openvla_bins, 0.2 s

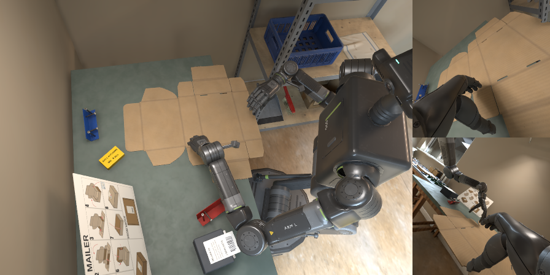R 233 -132 1317, -50 75 45, -50 17 -85, 90, tips 15 -6 124, 21 99 125, 4 99 125, -12 100 122, -28 100 105. L -15 66 1220, -6 52 85, 35 81 -47, 90, tips 15 6 124, 21 -99 125, 4 -99 125, -12 -100 122, -28 -100 105. Base. Camera 1960, 9 -46 -88

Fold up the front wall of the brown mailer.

136 153 130 122 113 125 240 128 128 128 128 128 128 128 128 128 128 128 128 128 128 128 122 122 132 125 137 147 239 128 128 128 128 128 128 128 128 128 128 128 128 128 128 128 128 128 128
